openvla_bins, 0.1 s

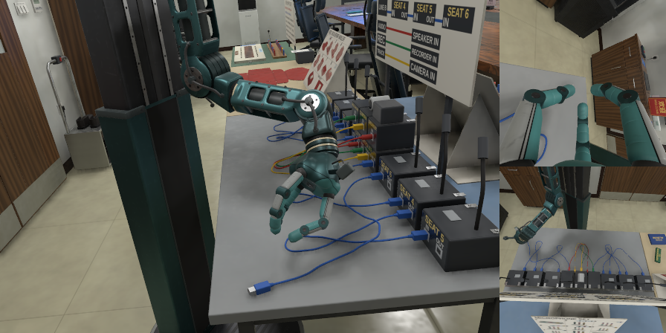R 59 108 681, -55 80 -26, -83 -49 25, 30, tips 0 -23 152, 20 12 153, -20 12 152. Base. Camera 508, -10 -90 -43

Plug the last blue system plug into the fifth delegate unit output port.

128 129 128 128 128 128 52 128 128 128 128 128 128 128 128 128 128 128 128
